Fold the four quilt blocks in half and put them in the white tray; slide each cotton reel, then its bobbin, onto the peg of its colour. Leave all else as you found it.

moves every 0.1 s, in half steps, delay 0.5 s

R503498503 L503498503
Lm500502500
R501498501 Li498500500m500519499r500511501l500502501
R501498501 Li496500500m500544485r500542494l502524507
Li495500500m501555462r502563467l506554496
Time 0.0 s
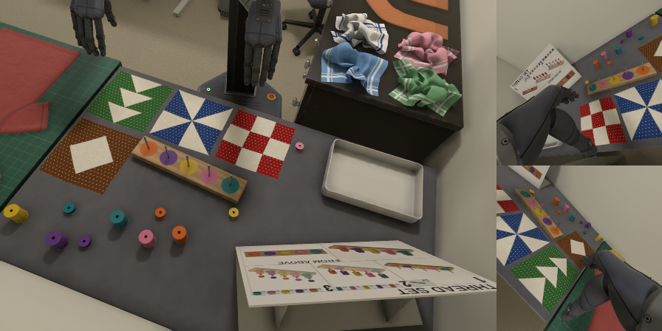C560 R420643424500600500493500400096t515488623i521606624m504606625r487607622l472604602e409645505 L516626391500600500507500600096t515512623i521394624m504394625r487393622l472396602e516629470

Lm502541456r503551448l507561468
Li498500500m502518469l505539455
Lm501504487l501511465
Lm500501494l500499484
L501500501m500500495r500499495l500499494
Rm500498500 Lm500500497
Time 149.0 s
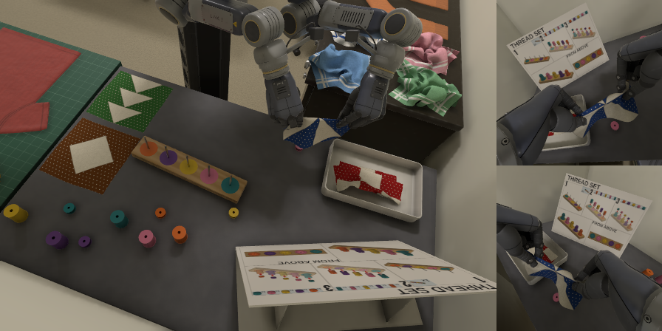C560 R549648367539591509514504401000t515540625i516553626m506545562r490544555l478542551e469623441 L577648368474596505506497600000t515461626i517448626m507455562r490457556l478458551e551632445

R584498521501506496500t503531485i506468483 L578498504499522490500
R582498519503508497500t504534483i507465481e554464480 L578496504499524490500
R581498521504508496500 L578496504500524489500
R578498521504508496500t503531485i506468483 L574498505500522489500
R561498518503506497500t504533484i507467482 L559498505499518490500
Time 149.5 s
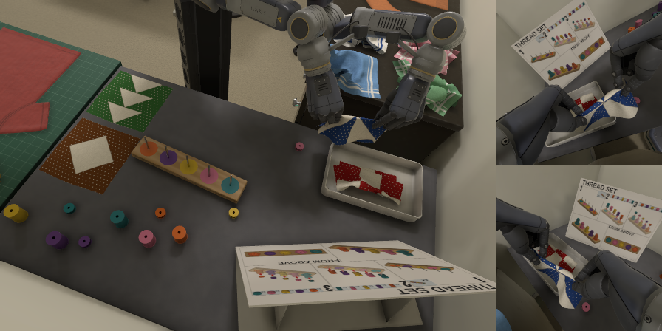C560 R573648372542590509510505401000t515540625i517553626m506545562r490544555l478542551e488613443 L600648369483598509522495597000t515461626i517448626m507455562r490457556l478458551e565628434

R541498512501504499500t504534483i507465481 L540498505499514493500
R517498508500502497500t503531485i506468483 L517496503
Rt502523490i504476489
R496498501t501517494i503482493
hold
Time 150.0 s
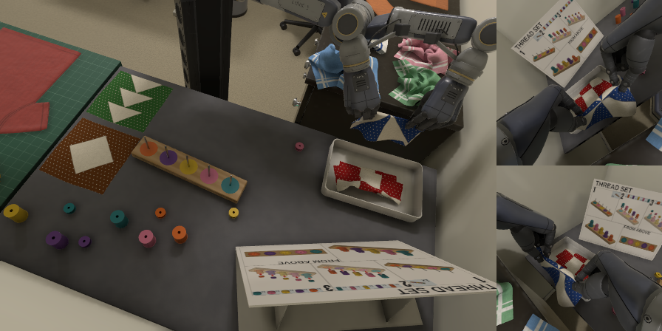C560 R597648377545589509503508400000t515540625i517553626m506545562r490544555l478542551e503602438 L622648370494599511542492590000t514461626i517448626m507455562r490457556l478458551e581620428

hold
Rt501518493
hold
hold
hold
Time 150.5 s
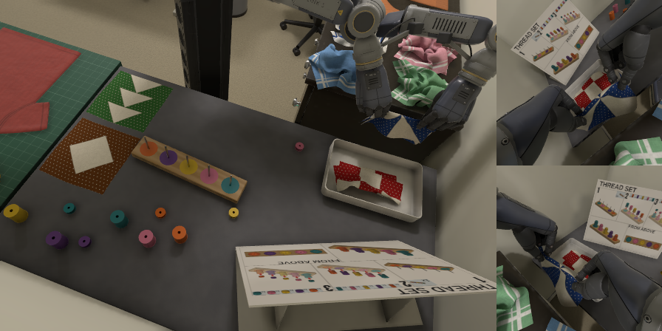C560 R602648378546588508501508400000t515540625i517553626m506545562r490544555l478542551e506600435 L628647370498599511547492588000t514461626i517448626m507455562r490457556l478458551e585617427

R496506501e501506496 L497506500e504504501
R496520501e503522494 L499520501e504518501
R497536503e503534494 L499536501e503534500
R499548501e503542494 L499548501e500542500
R497550500e503542494 L496550501e500544500
R497542500e501540496 L496542501e500540500
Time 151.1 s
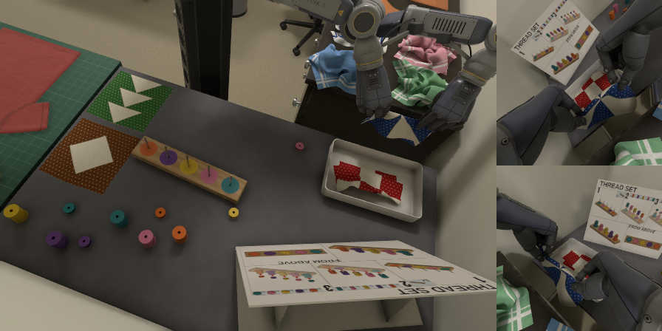C560 R603648378546588508501508400000t515539625i517552626m506545562r490544555l478542551e506599435 L628647370498599511547492588000t514461626i517448626m507455562r490457556l478458551e585617427

R496536501500500500500e503538497 L496536501e501538499
R496532501e504536499 L499530501e504536499
R496520501e504530501 L499518501e506530497
Re503514500
R499496501
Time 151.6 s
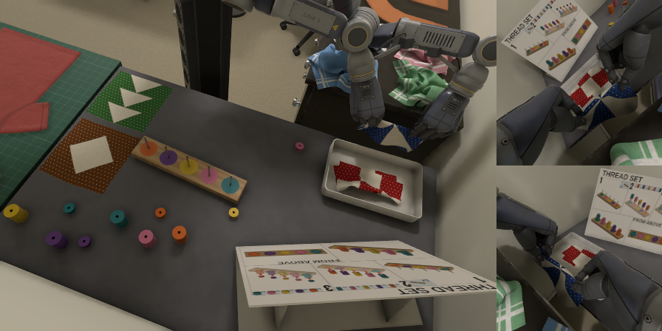C560 R603659378546588508501508400000t515539625i517552626m506545562r490544555l478542551e506611434 L628660370498599511547492588000t514461626i517448626m507455562r490457556l478458551e585628427

hold
L496500501
hold
hold
hold
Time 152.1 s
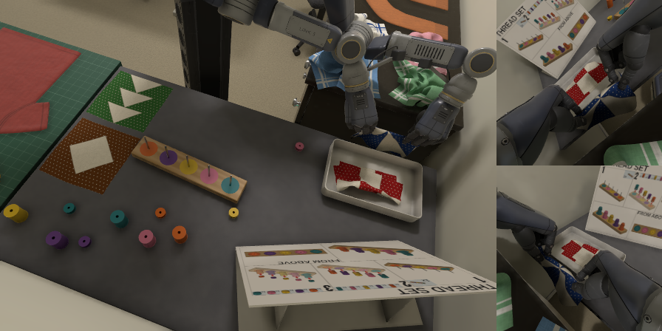C560 R602665378546588508501508400000t515539625i517552626m506545562r490544555l478542551e506617435 L628665370498599511547492588000t514461626i517448626m507455562r490457556l478458551e585634427

L497498500
R493500493 L494500494i507535480
R490500484 L491500486
R487502476 L487500476
R487502470 L486502469
R484504468 L486504469
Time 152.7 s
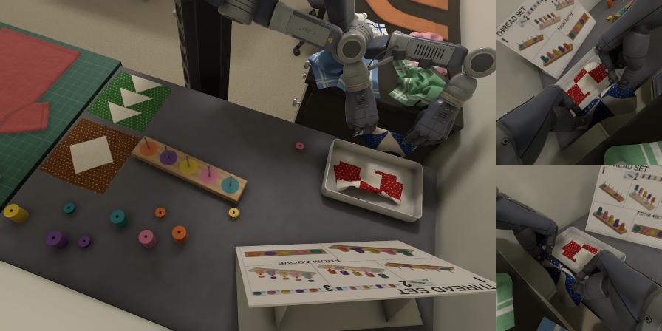C560 R603665378546588508501508400000t515539625i517552626m506545562r490544555l478542551e506617435 L628665370498599511547492588000t514461626i517448626m507455562r490457556l478458551e585634427

R484504468 L486504469
R486506469 L486504469
R486506469 L487504468
R486506469 L486506469500502500500
R486506469 L486508469
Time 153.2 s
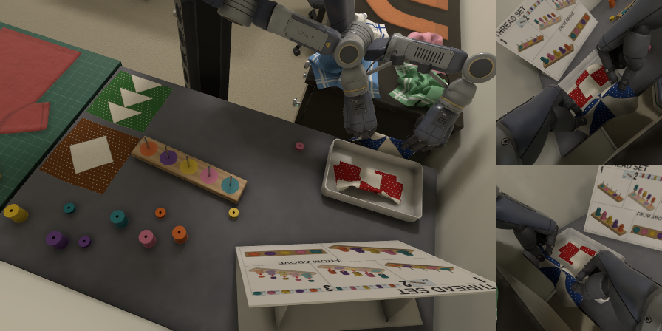C560 R601666373546588508501508400000t515539625i517552626m506545562r490544555l478542551e506618433 L626666365498599511547492588000t514461626i517448626m507455562r490457556l478458551e585634425

R486508469500502497500 L486510469
R486510469 L487510470
R486512472500500497500 L486510472
R486512472 L486510472
R484514470500500497500 L487512470
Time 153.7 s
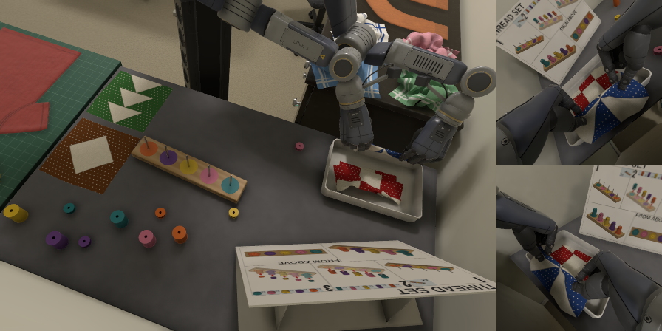C560 R597668364546588508501509400000t515539625i517552626m506545562r490544555l478542551e507619430 L623668356498599511548491587000t514461626i517448626m507455562r490457556l478458551e585631420

R486514472499500496500 L489514472
R487516473 L487516473
R489518475500500497500 L489518475
R487522476 L490520476
R487522476e508496483 L489520477
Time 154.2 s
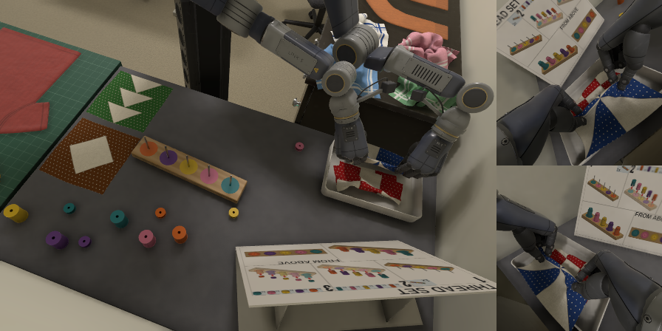C560 R594671356548587508501509400000t515539625i517552626m506545562r490544555l478542551e507620427 L620671348498599511548491587000t514461626i517448626m507455562r490457556l478458551e584630417

R491516483e517482491 L490516484
R496510490e520476497 L493512490
R496506499e513484499
hold
hold
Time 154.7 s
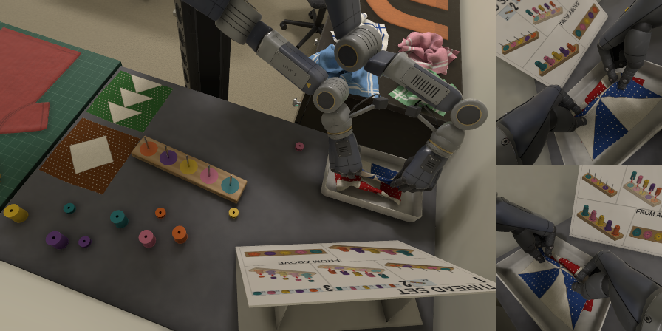C560 R592676348550586508501509400000t515539625i517552626m506545562r490544555l478542551e506622423 L618676340498599511548491587000t514461626i517448626m507455562r490457556l478458551e584627413

R497496500
hold
hold
hold
R494496500 L496498501
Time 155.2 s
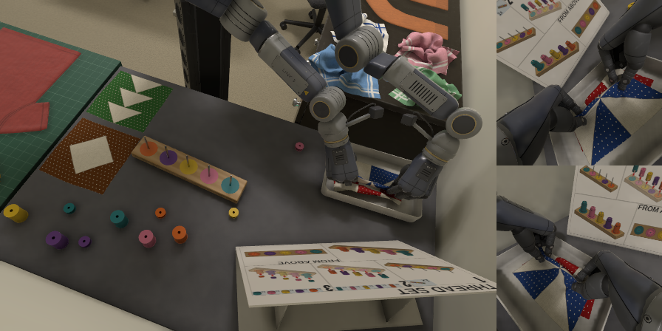C560 R591679346550586508501509400000t515539625i517552626m506545562r490544555l478542551e509618423 L617679338498599511548492587000t514461626i517448626m507455562r490457556l478458551e584627412

hold
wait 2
Rr500500501l500499500 L497496500t505463482i507534481
R497498500t501511496i501490496m500499503r500498502l500499501 Lt504473488i505524488m500501503r500501502l500501501
R497498497t500497498i499504499m500498507r500499503l501498504 L496496499t502495496i501502497m500502507r500501504l500501503
Rt500488499i498514500m500499507r500496507l501499505 L496498499t501511499i499487500m499500508r500503507l501503506
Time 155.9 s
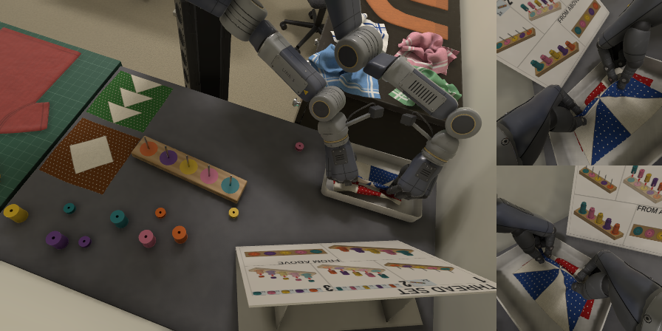C560 R590679345550586508501508400000t515539625i517552626m506545562r490544555l478542551e509618423 L616679338498599511548492587000t514461626i517448626m507455562r490457556l478458551e584627412

R496496499t500486500i498516500m500499508r500498508l501499504e508490497 L496498499t501513499i498484500m499499507r500502508l501502507
R496496499i499512500m500499504e508488497 L496496499t501515500i498484500r500501505
R496496499m500500503r500501503l500500502e506492497 L496494499t500507500i499493500m500500502r500500502
R496496499t500499500i500501500m500501502r500500502l500500502e504496496 L497494500t500501500i500499500m500501501r500500501
R497488500r500500501e504496499 L497488500m500501501
R496482501i500499500l500500501 L499482501m500501501
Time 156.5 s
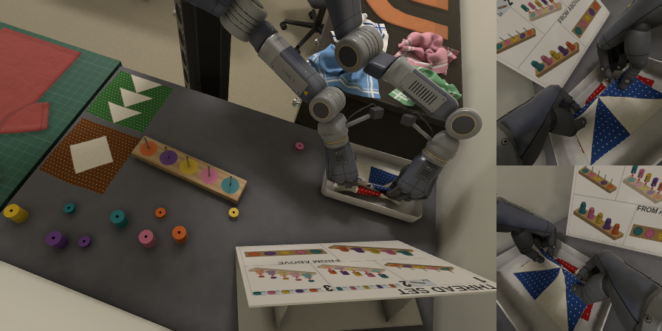C560 R590679345550586508501509400003t515533624i516560626m506544569r490540561l478540555e509618422 L616679337498599511548492587000t515465624i516442625m506456570r490460561l479461556e584626411

R497476503l500500501 L497476503m500500501
R497468503 L499468504
R499462504 L499462507
R499462507l501499501 L499460507
R499474504 L499476504
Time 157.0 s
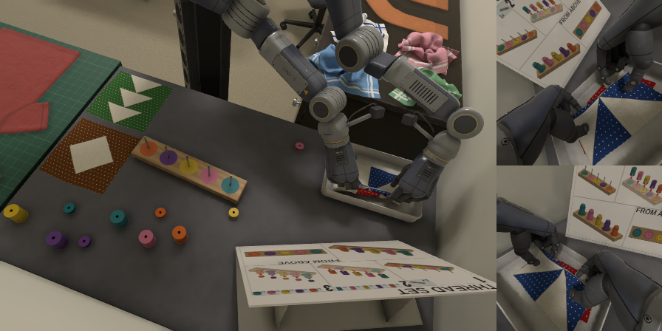C560 R590677344550586508501509400015t515526624i515568626m506544574r490540566l478540558e510616423 L616677336498599511548492587015t515474624i515432625m506456573r490460566l479461559e584626411

hold
L497498500
hold
hold
R497498503
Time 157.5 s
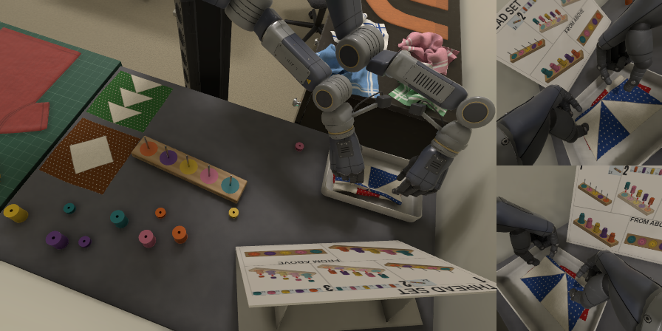C560 R590669345550586508501508400014t515526624i516567625m506544574r490540566l479540559e512613426 L616669337498599511548492587015t515474624i515432625m506456574r490460566l479461559e584626411

hold
R497498503 L497498503
hold
hold
hold
R497494503 L497494500
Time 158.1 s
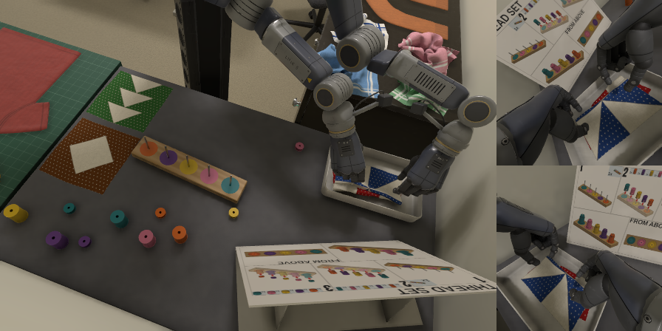C560 R590668345550586508501509400014t515526624i516567625m506544574r490540566l479539559e512613426 L616669337498599511548492587015t515474624i515432625m506456574r490460566l479461559e584626411

R497482503e501484496 L497480500e503480497
R499464501e500468494 L497464503e501464499
R497450500e501456496 L497450503e501454499
R496450501e503454497 L497448503e503454497
R496452501e503456497 L497450500e503454497
R496458501e501458496 L497458500e503456497
R497462500e500460494 L496464501e501458499
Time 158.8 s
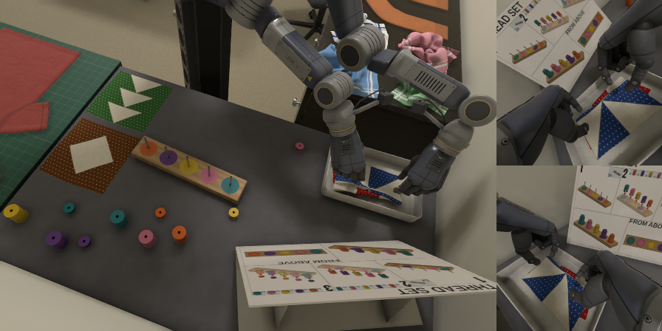C560 R590667346550586508501509400014t515526624i516567625m506544574r490540566l479539559e512611427 L616667337498599511548492587015t515474624i515432625m506456574r490460566l479461559e585625411

R499474501e500466492 L497474503e500460500
R497488500 L497488503
R496498501
hold
hold
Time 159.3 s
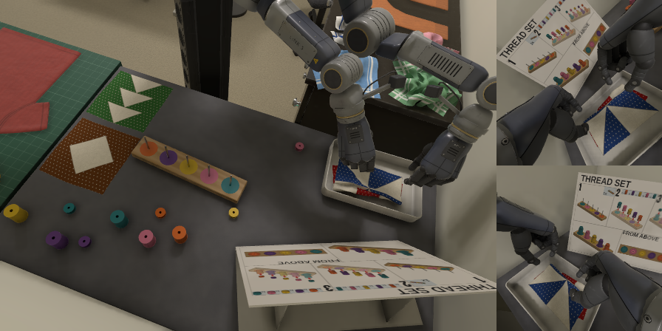C560 R590653346550586508501509400014t515526624i516567625m506544574r490540566l479539559e512597427 L616653337498599511548492587015t515474624i515432625m506456574r490460566l479461559e585611411

hold
B499500499
B496499492
B491497480
B485494468
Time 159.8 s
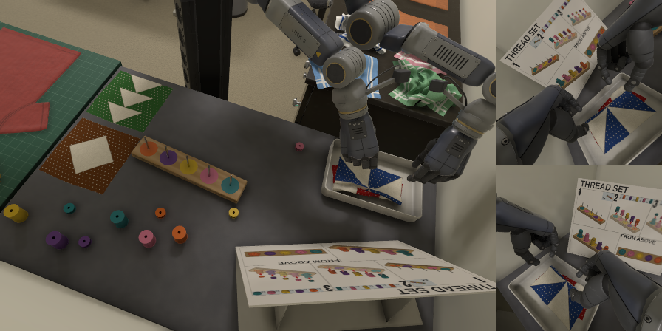C560 R590651345550586508501509400014t515526624i516567625m506544574r490540566l479539559e512595427 L616651337498599511548492587015t515474624i515432625m506456574r490460566l479461559e584608411

B479492457
L492494503 B474491447
B470491438
B467490432
B465489427
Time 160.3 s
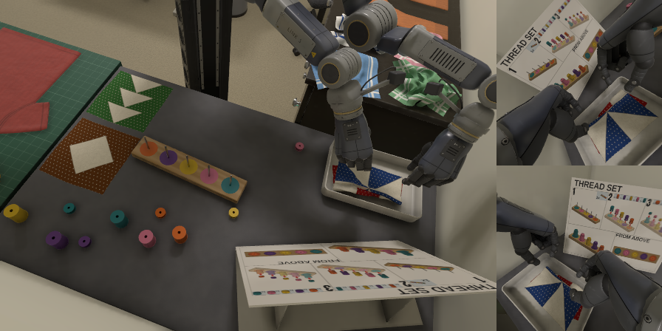C560 R585651343550586506497509400014t515526624i516567625m506544574r490540566l479539559e510595428 L611652334498599511551492585015t515474624i515432625m506456574r490460566l479461559e582609410

B464488424
B463489423
B464489424
B465489427
B468489433
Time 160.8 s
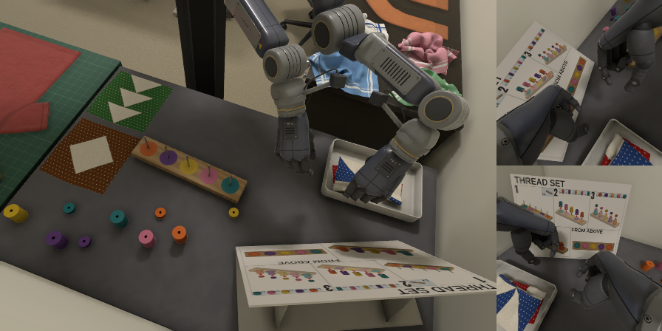C560 R549651338550586495475509404014t515526624i516567625m506544574r490540566l479539559e496595436 L571651324501599511569492572015t515474624i515432625m506456574r490460566l479461559e563609404

B471491440
B475492448
B480493458
B486495469
B491497481
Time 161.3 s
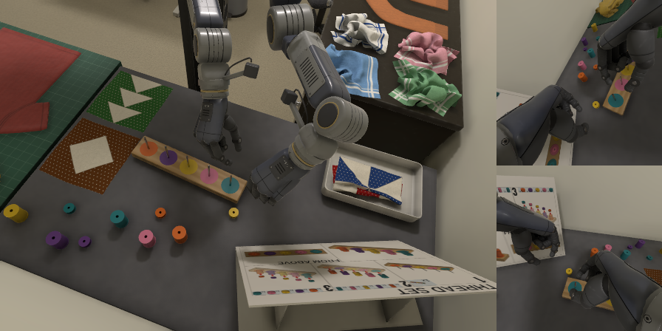C560 R503651343547586481449509414014t515526624i516567625m506544574r490540566l479539559e480595452 L521651323504599510587491549015t515474624i515432625m506456574r490460566l479461559e535608402

hold
hold
R497500503t500499500i500501500 L499498504t500501500i500499500 B500500500
R479498516500496500500t500491500i500509500 L486498520501494501500t500510500i500491500
R455496531499494501500 L468496541501486501500t500518500i500483500
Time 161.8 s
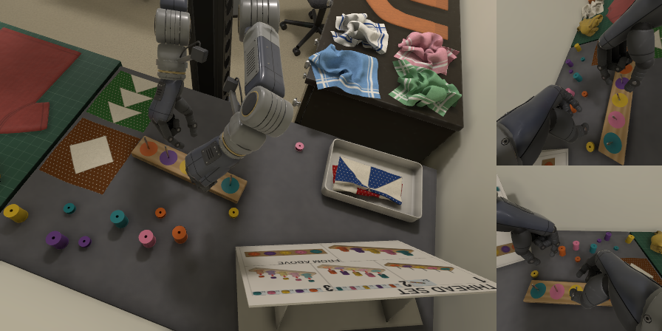C560 R478651352543586473436508424014t515526624i516567625m506544574r490540566l479539559e472595464 L492651329506599509593491535015t515474624i515432625m506456574r490460566l479461559e518608405

R434498547499490501500e487540533 L454498561501480504500t500521500i500480500
R420500556501488501500t500497500e475556537 L447498574501476504500
R415502557500486503500 L444502577501474504500
R420502556500486503500 L445502572501474504500
R423504558500486503500 L448504572501474504500
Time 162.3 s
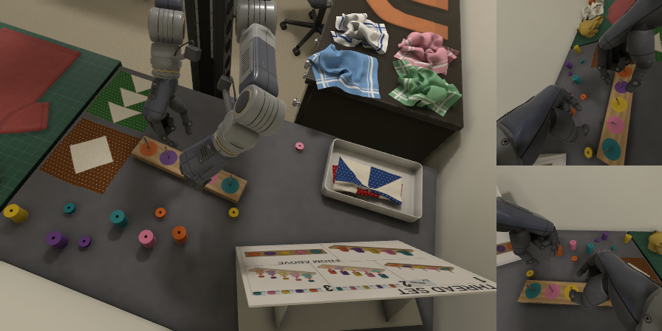C560 R475651354543586474436508423021t515522624i516572626m506544574r490540566l479539559e472596466 L490651331505599511593492537023t515479624i515427625m506456574r490460566l479461559e516610407

R424504560501488504500 L448504572500474503500
R424504560501488504500e458544529 L450504574500476503500
R425504561501488504500 L451504572499476501500
R427506560499490504500 L451504570500476500500
R430508560499490504500 L451506570500476500500
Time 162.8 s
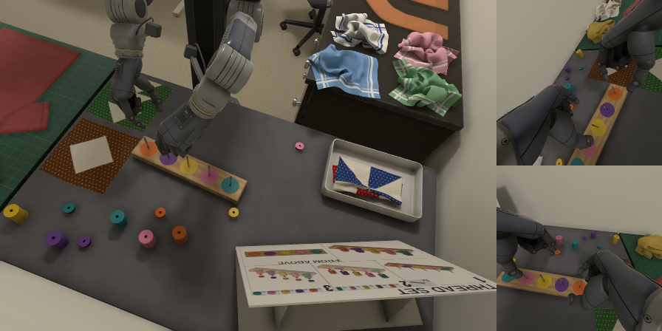C560 R453652368544587478445507417028t515517624i515576625m506544574r490540566l479539559e467608476 L475652350498599512582495557049t515497624i515410625m506456574r490460566l479461559e511624426

R431510561501490504500 L454508570500478500500
R432510563501492504500 L457510570500478500500
R434514561500492506500 L458516568499478499500
R435520563499492507500 L458524568497478497500
R438528565500492508500e493502527 L459538567496478496500
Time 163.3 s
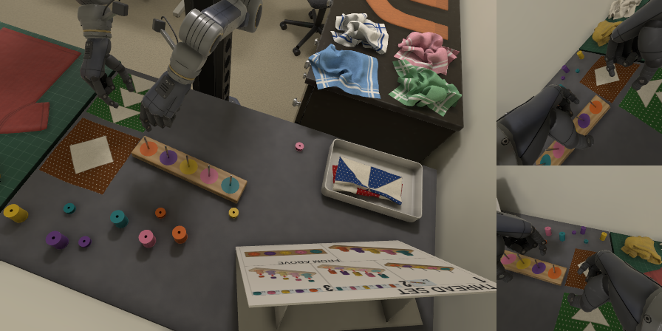C560 R433653384542589483454504411028t515517624i515576625m506544574r490540566l479539559e456619486 L462653369494599510566496575049t515497624i515410625m506456574r490460566l479461559e510631446

R441536565501492507500e510494516 L462550567494480494500
R444546565501494507500e516492510 L464560565493480493500
R447548563501494507500e513492507 L466564562491482494500
R458540551501494507500e509496503 L473552550493486496500
R472528537 L483536534496490496500
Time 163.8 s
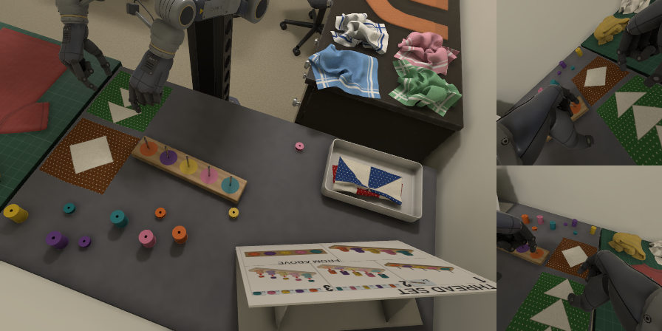C560 R413658403537592486462501408028t515517624i515576625m506544574r490540566l479539559e445626498 L449659389495600506547497588049t515497624i515410625m506456574r490460566l479461559e516632462

R486514520 L492518517
R497504509501500501500 L497504506500498500500
hold
R503498500
hold
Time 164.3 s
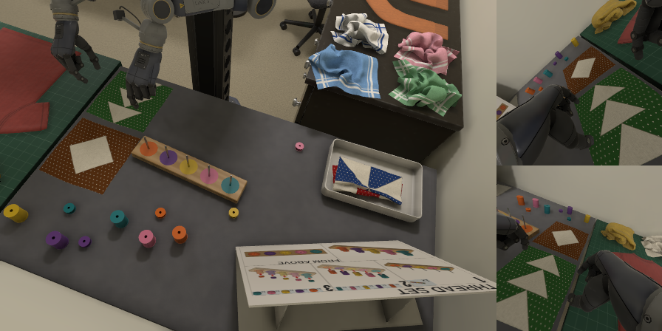C560 R401669417533594488467500406028t515517624i515576625m506544574r490540566l479539559e448624500 L441674403500600500534501594049t515497624i515410625m506456574r490460566l479461559e520632466

L501500501
hold
hold
R500500500
hold
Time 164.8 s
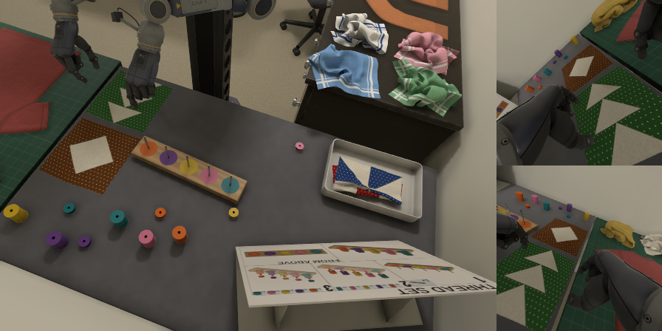C560 R400670418532594489467500406028t515517624i515576625m506544574r490540566l479539559e448624500 L441674404500600500534501594049t515497624i515410625m506456574r490460566l479461559e520632465

R501500501
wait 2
L503512503
L504524504
L503528503
L501526501
L501522501
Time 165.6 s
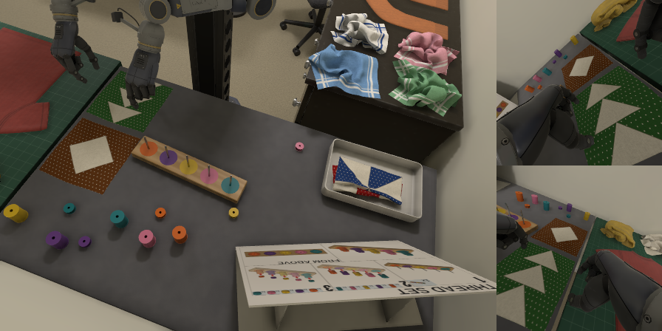C560 R400670418532594489467500406028t515517624i515576625m506544574r490540566l479539559e448624500 L441675404500600500534500594049t515497624i515410625m506456574r490460566l479461559e520632465

L501516501
L501510501
L501506501
hold
L500502503
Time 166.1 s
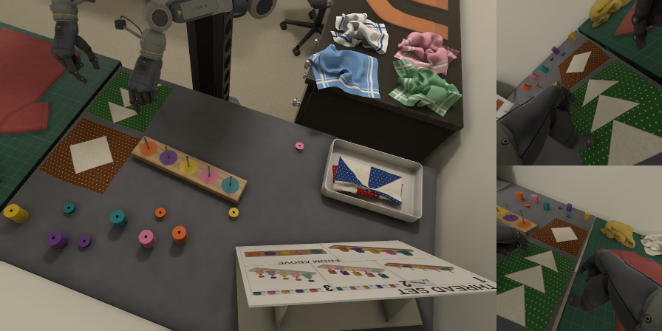C560 R400670418532594489467500406028t515517624i515576625m506544574r490540566l479539559e448624500 L441681404500600500534500594049t515497624i515410625m506456574r490460566l479461559e520632466

hold
Lt500499500
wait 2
Lt500495500i500505500
hold
Li500505500
Lt500495500i500505500
Lt500495500i500505500
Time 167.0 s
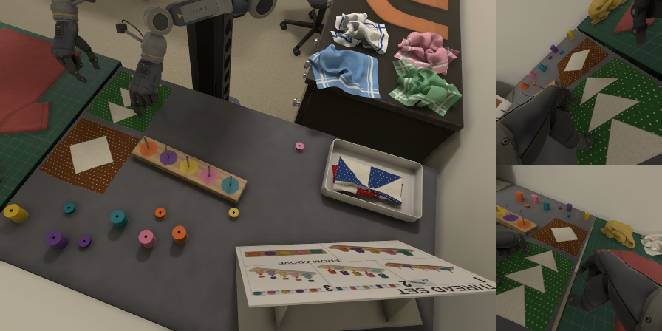C560 R400670418532594489467500406028t515517624i515576625m506544574r490540566l479539559e448624500 L441683404500600500534500594048t515496624i515411625m506456574r490460566l479461559e520632466

Li500505500
Lt501495500i500505500
Lt501495500i500505500
Lt500495500i500505500
Lt500495500i500505500
Lt500495500i500505500
Lt500495500i500505500
Li500505500
Lt501495500i501505500
Li501505500
Lt500495500i500505500
Lt500495500i500505500
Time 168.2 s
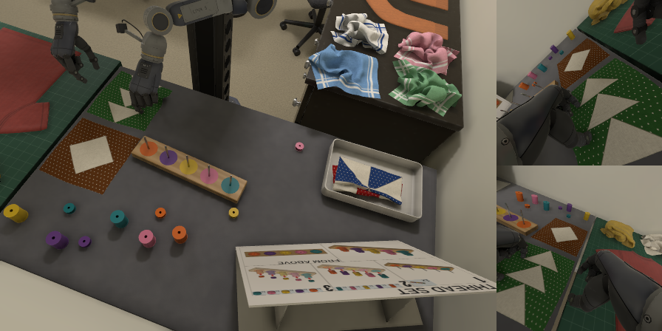C560 R400670418532594489467500406028t515517624i515576625m506544574r490540566l479539559e448624500 L441683404500600500534501594037t514489624i515420625m506456574r490460566l479461559e520632466

Li500505500
Lt500496500i500506500
Lt500496500
Lt500496500i500507499
R501498501 Lt500496500i500507499
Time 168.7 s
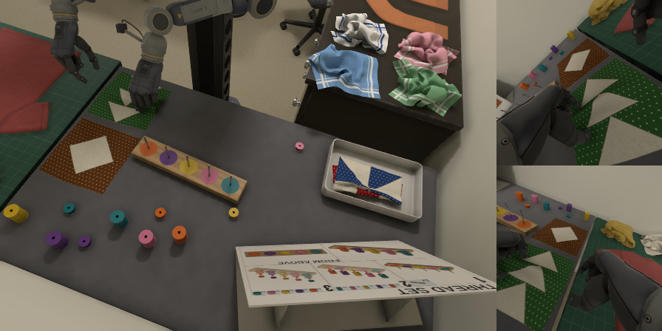C560 R400670418532594489467500406028t515517624i515576625m506544574r490540566l479539559e448624500 L441683404499600499534501594031t515485624i515423626m506456574r490460566l479461559e520632466

Lt500496500i500507500
Lt500496500i500504500
Lt500496500i500505500
Lt500496500i500506500
Lt500495500
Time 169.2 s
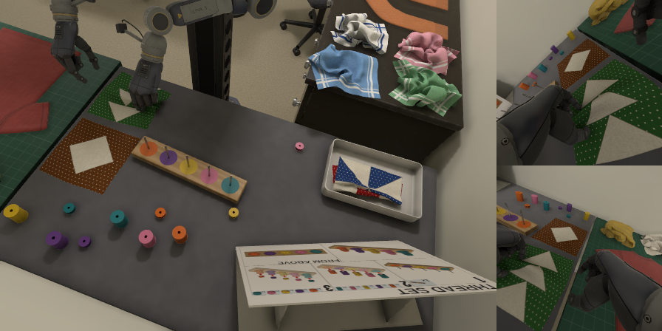C560 R400670418532594489467500406028t515517624i515576625m506544574r490540566l479539559e448624500 L441683404499600499534501594024t515481624i515427625m506456574r490460566l479461559e520632466

Lt500495500i501507500
Lt500495500i501509499
Lt500495500i501509499
Lt500496500i501509499
L501504504t500496500i501508500
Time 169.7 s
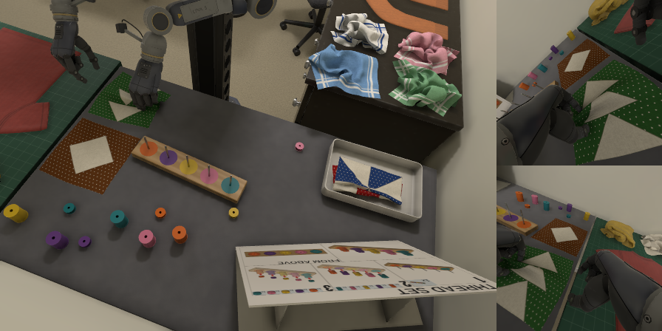C560 R400670418532594489467500406028t515517624i515576625m506544574r490540566l479539559e448624500 L441683404499600499534501594017t515476624i515432626m506456574r490460566l479461559e520632466

Lt500495500i501508499
Lt500495500i501510499
Lt500495500i502510498
Lt500495500i502510498
Lt500495500i502509498
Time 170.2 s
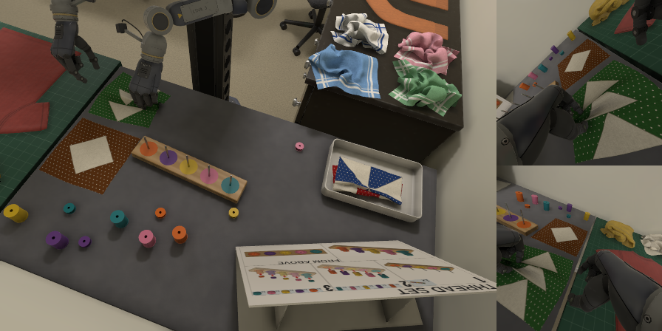C560 R400670418532594489467500406028t515517624i515576625m506544574r490540566l479539559e448624500 L441683403499600499534501594007t515469624i515438626m506456574r490460566l479461559e520632466

Lt501495498i501507498
Lt502482493i503520491m500500498r500499498l500499498
Lt504472487i506531484m500500497r500500497l501500497
Lt504467484i507534480m500500497r500500497l501500497
Lm500500497r500500497l501500498
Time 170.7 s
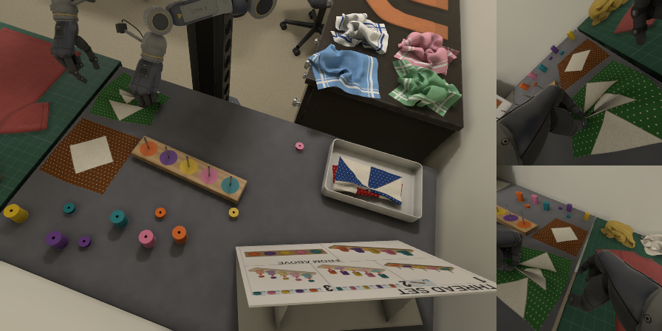C560 R400670418532594489467500406028t515517624i515576625m506544574r490540566l479539559e448624500 L441683404499600499534501594000t515463625i517448626m506456574r490460566l479461559e520632466

Lm500500497r500500497l500500498
Lm500500497r500500497l500500498
Lm500500497r500500497l500500498
Lm500500497r500499497l500499498
Lm500500497l500499498
Lm500500497
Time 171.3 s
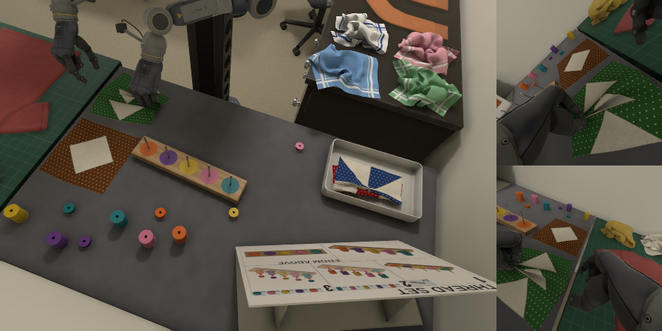C560 R400670418532594489467500406028t515517624i515576625m506544574r490540566l479539559e448624500 L441683404499600500534501594000t515462624i516448626m506456570r490460562l479461556e520632466

Lr499499498l500499499
Lm500499498l500499499
Lr500499499
Lr500498499l500499499
hold
